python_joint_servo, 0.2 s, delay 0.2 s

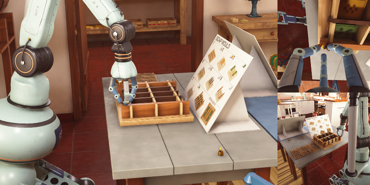R joints 27 2 127 8 41 -7, 298 -155 95, 0 0 -100, 90 -43 0, 23, tips 0 -19 147, 19 9 147, -16 9 147. Torso joints 159. Base. Camera 209 -1676 622, 9 95 -31, 99 -10 -3
arm.servo_j([0.471, 0.033, 2.222, 0.142, 0.714, -0.127])
arm.gripper.move(0.023)
arm.move_thumb(0.000, -0.019, 0.147)
arm.move_index(0.019, 0.009, 0.147)
arm.move_middle(-0.016, 0.009, 0.147)
torso.move(0.159)
base.move(0.000, 0.000, 0.000)

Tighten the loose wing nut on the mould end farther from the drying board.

arm.servo_j([0.471, 0.022, 2.238, 0.138, 0.706, 0.464])
arm.gripper.move(0.020)
arm.move_thumb(0.000, -0.018, 0.146)
arm.move_index(0.014, 0.010, 0.146)
